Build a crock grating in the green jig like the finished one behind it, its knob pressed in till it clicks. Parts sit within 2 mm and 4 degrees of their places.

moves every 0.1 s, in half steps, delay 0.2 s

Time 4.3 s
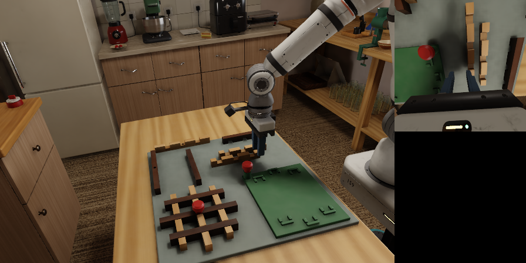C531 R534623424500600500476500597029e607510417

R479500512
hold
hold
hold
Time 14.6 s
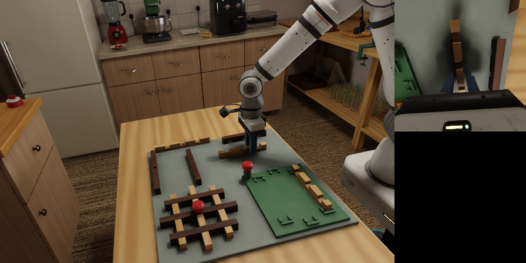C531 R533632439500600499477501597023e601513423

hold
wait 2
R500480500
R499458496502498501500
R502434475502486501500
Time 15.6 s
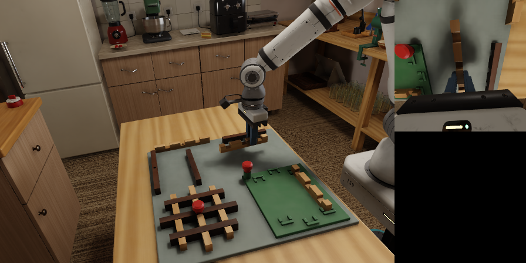C531 R534618433500600500464499593015e611509418

R505488432500430500500
R505492430500430500500
R505496430500432500500
R505502430498432499500
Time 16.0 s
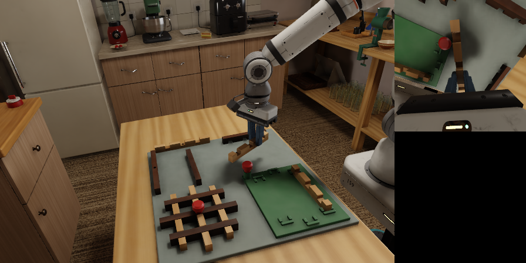C531 R534614420500600500428500569015e613508415

R505504430498432499500
R503508429498432499500
R505514430500432500500
R505528432500438500500
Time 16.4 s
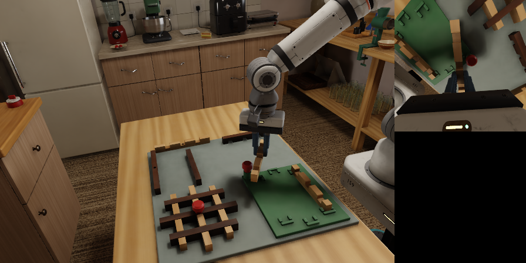C531 R535614405500600500403500526015e614508412

R505540436500448500500
R503542454497470501500
R502536477497488501500
R500520494
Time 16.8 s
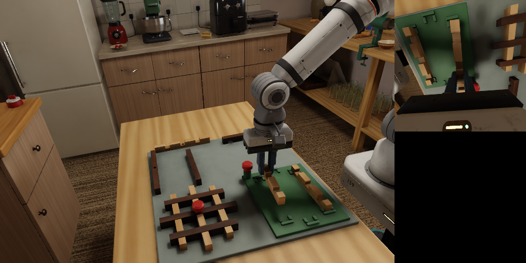C531 R536620391500600501402500481015e611509407

hold
hold
hold
hold
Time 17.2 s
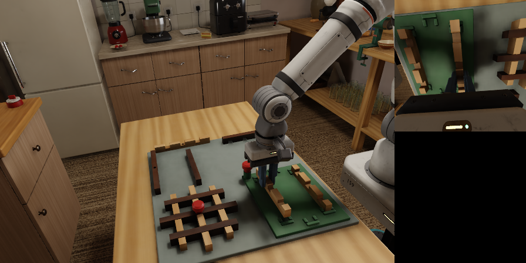C531 R536625388500600500403500476015e608510406

R501510503
R501520504
R499520502
R500514500
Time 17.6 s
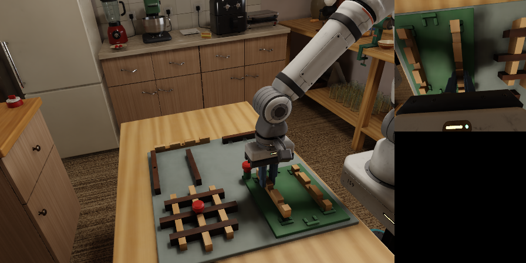C531 R537627388500600500403500476015e607510406

R502512501
R500512500
R500508500503500499500
hold
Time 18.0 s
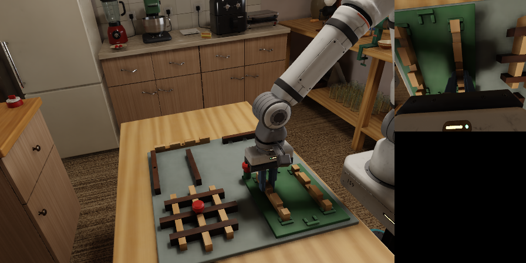C531 R536630388499600500403499476016e605511405

hold
R500502500500500500513
hold
hold
hold
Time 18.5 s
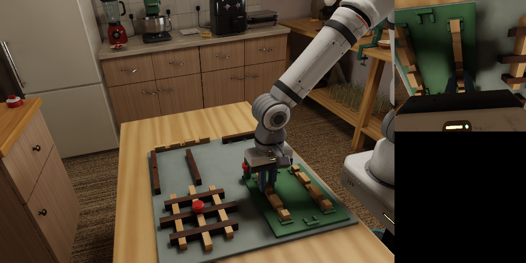C531 R536630388500600500403500476016e605511405

hold
hold
R500480500500500500504
R500458500
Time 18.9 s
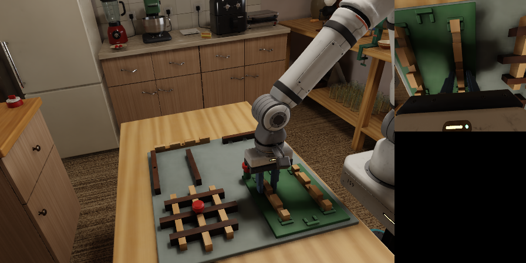C531 R536630388500600500403500476029e604511405

R496436505
R486430516500506500500
R463452546500522500500
R439480572500538500500
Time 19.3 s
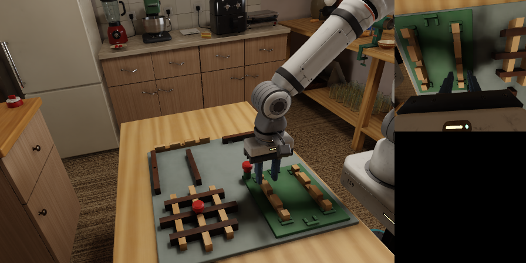C531 R536620389500600500403500476033e609510406

R426498586500554500500
R426500586500564500500
R428500587502568501500
R427500587502568501500
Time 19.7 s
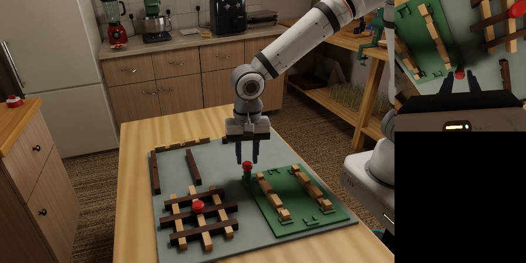C531 R523616404500600500400500507033e605511410

R427502587502568501500
R427500587500568500500
R427500587500568500500
R427502587502568501500
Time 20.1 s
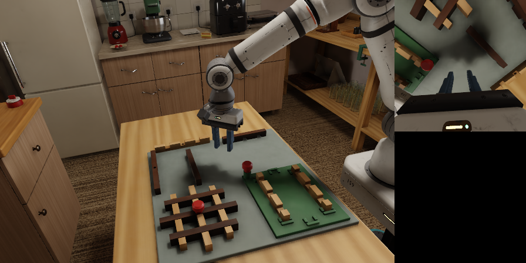C531 R508616422500600500416500554033e592516416

R428504585502568501500
R428508585502566501500
R431516584499556502500
R438524576499542502500
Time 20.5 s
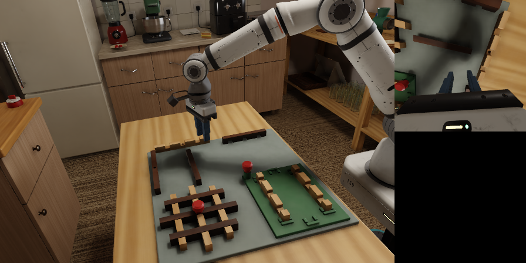C531 R493616441501600500452500588033e579525424

R456530553502522501500
R478530528502508501500
R493516508
R499504502
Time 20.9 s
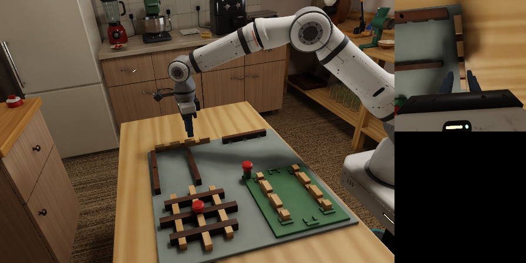C531 R481622455501600500477500597033e567538432

hold
hold
R501522498
R503542499
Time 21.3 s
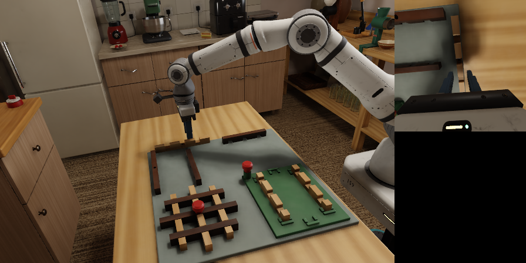C531 R481623455500600500477500597033e567538432

R503546499
R502534501
R500518500
R500508500
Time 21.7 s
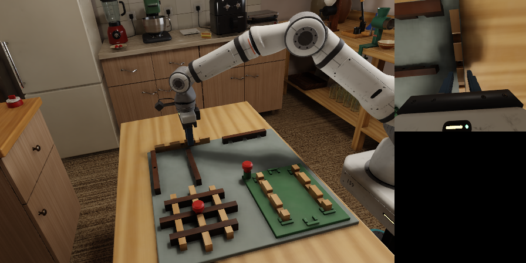C531 R481630455500600500477500597033e565540433

hold
R500498500500500500468
R500498500
hold
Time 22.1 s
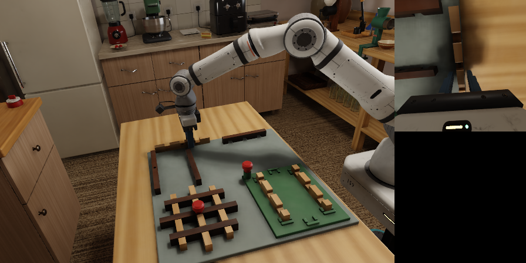C531 R481632455500600500477500597033e565541433

hold
hold
hold
hold
